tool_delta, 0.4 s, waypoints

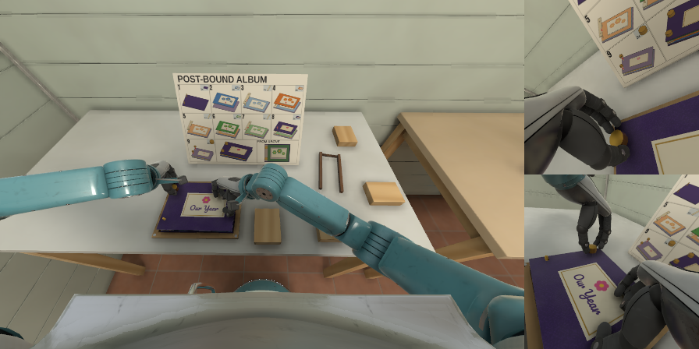R -133 497 241, -41 86 -29, -57 0 82, 29, tips 16 16 107, 16 77 107, 7 44 74. L -284 475 294, 0 100 0, 38 0 -93, 29, tips 15 -25 124, 24 -69 126, 7 -68 125. Base. Head 0 54. Camera 1362, 0 81 58, 100 0 0

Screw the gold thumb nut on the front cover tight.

R499500502500500500501t499499500i500500500m500500500 L499502500500500508491t500496500i500506500m499505500 B500500500
